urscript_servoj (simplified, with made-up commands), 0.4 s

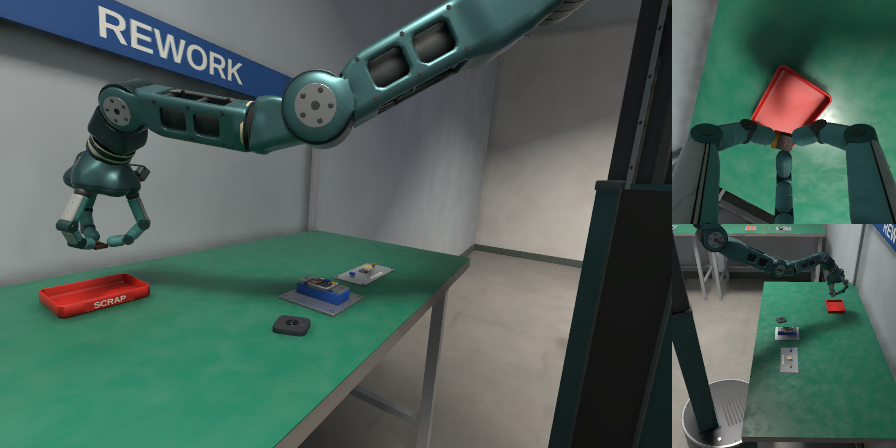R joints -4 51 46 -23 -54 -144, 728 13 894, 15 0 -99, -90 41 -14, 23, tips 0 -20 136, 16 9 136, -18 10 137. Torso joints 672. Base. Camera 270 466 1036, 14 -98 -15, -99 -15 7
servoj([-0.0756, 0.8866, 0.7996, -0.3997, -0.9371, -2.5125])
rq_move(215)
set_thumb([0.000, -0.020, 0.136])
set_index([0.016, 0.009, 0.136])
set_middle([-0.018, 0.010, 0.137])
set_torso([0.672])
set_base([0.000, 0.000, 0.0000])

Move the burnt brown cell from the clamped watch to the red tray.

servoj([-0.0755, 0.8876, 0.8277, -0.3918, -0.9639, -2.5261])
rq_move(241)
set_thumb([0.000, -0.019, 0.135])
set_index([0.013, 0.008, 0.133])
set_middle([-0.014, 0.008, 0.134])
set_torso([0.624])
set_base([0.000, 0.000, -0.0002])
